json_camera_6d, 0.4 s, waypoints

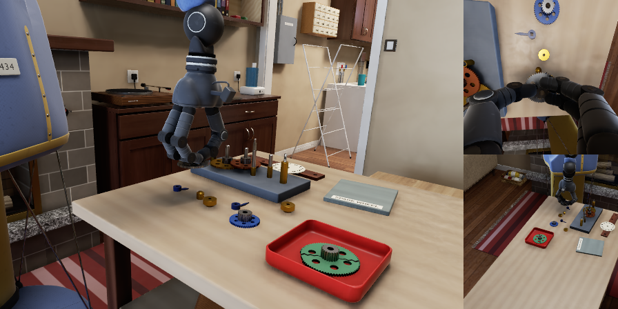R -75 13 716, -9 97 21, -68 10 -72, 8, tips 0 -18 159, 15 7 159, -15 18 161. Camera 278, 4 -97 -26
{"arm": {"position": [-0.075, 0.013, 0.716], "rotation": [0.724, 0.204, -0.659, -0.684, 0.095, -0.723], "gripper": 0.008, "thumb": [0.000, -0.018, 0.159], "index": [0.015, 0.007, 0.159], "middle": [-0.015, 0.018, 0.161]}}

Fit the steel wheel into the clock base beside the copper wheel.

{"arm": {"position": [0.054, -0.056, 0.787], "rotation": [0.736, 0.199, -0.648, -0.672, 0.098, -0.734], "gripper": 0.000, "thumb": [0.000, -0.010, 0.155], "index": [0.015, 0.005, 0.158], "middle": [-0.015, 0.007, 0.155]}}
